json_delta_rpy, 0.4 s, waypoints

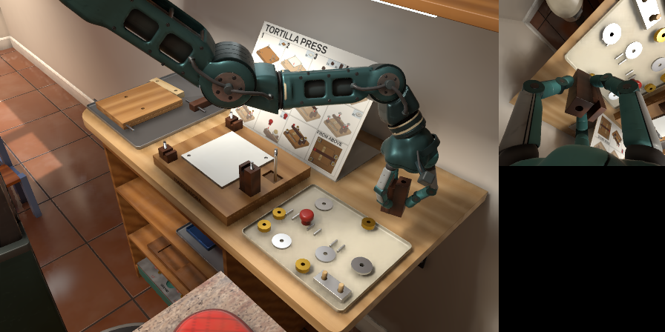R 575 -340 131, 0 0 -100, -43 90 0, 31, tips 0 -23 151, 21 12 152, -21 12 152. Base. Camera -37 -720 723, 45 65 -61, 82 -57 -1

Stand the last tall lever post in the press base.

{"arm": {"position": {"x": 0.0, "y": 9.5, "z": 22.8}, "rotation": {"roll": 0.0, "pitch": 0.0, "yaw": 0.3}, "grip": 0.11, "thumb": {"thumb_x": 0.0, "thumb_y": 7.8, "thumb_z": -2.9}, "index": {"index_x": -14.0, "index_y": -5.0, "index_z": -6.0}, "middle": {"middle_x": 14.0, "middle_y": -5.0, "middle_z": -5.5}}, "base": {"forward": 0.1, "left": 0.0, "turn_left": 0.1}}
